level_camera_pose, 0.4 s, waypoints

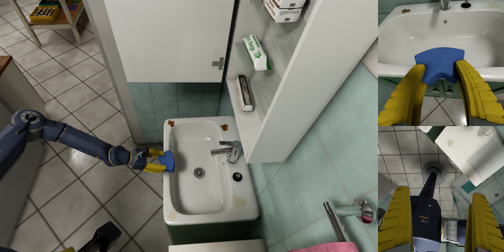R -162 430 -13, 0 100 0, 66 0 -75, 110. L -129 983 521, 83 53 16, 20 -1 -98, 60. Camera 1851, 0 79 61, 100 0 0
R459607247500600500566500425110 L468746380583553516520499402060

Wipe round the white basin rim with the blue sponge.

L468746381583553517521500402059
